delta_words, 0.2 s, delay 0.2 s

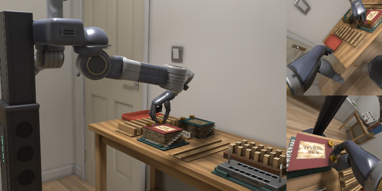R 85 366 1412, 0 100 0, -99 0 -15, 20, tips 15 29 124, 24 63 125, 7 64 125, -10 40 62, -21 40 56. L -266 184 1587, -10 99 -7, -92 -12 -37, 96, tips 15 12 123, 21 -106 124, 4 -106 125, -13 -107 122, -28 -104 102. Base. Camera 443, 0 18 98, 100 -2 0

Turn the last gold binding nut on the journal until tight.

R right 1 down 1 near 1 cw 50 close 15t502512497i499497499m499494498r500500496l500501497 L near 1 tipaway 0 B500500500
